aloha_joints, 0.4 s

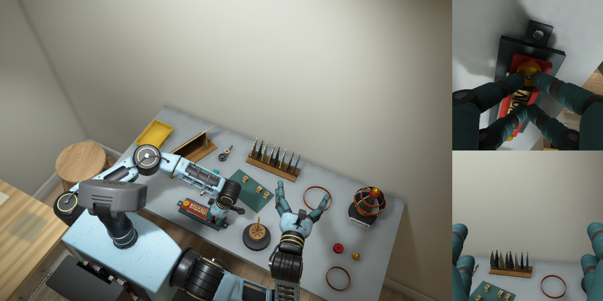R joints 19 46 60 140 -99 93 -78, 369 -389 458, 98 19 -9, 18 -98 -7, 112, tips 19 -66 131, 19 66 131, -19 66 131, -19 -66 131. L joints 95 -16 -110 69 104 -89 97, 374 -87 46, -7 30 -95, -97 -25 -1, 8, tips 20 13 128, 19 -11 129, -19 -5 131, -19 4 131. Torso joints 696. Base. Camera -181 -451 1366, 52 29 -80, 46 -89 -1
[1.652, -0.285, -1.921, 1.210, 1.818, -1.560, 1.700, 0.07, 0.020, 0.013, 0.128, 0.019, -0.011, 0.129, -0.019, -0.005, 0.131, -0.019, 0.004, 0.131, 0.323, 0.794, 1.051, 2.438, -1.732, 1.621, -1.354, 1.00, 0.019, -0.066, 0.131, 0.019, 0.066, 0.131, -0.019, 0.066, 0.131, -0.019, -0.066, 0.131, 0.696, 0.000, 0.000, 0.000]

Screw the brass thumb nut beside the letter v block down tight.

[1.646, -0.295, -1.928, 1.216, 1.789, -1.560, 1.596, 0.00, 0.019, -0.004, 0.119, 0.019, 0.021, 0.108, -0.019, 0.032, 0.103, -0.019, -0.032, 0.103, 0.324, 0.796, 1.050, 2.435, -1.733, 1.620, -1.354, 1.00, 0.019, -0.066, 0.131, 0.019, 0.066, 0.131, -0.019, 0.066, 0.131, -0.019, -0.066, 0.131, 0.696, 0.000, 0.000, 0.000]
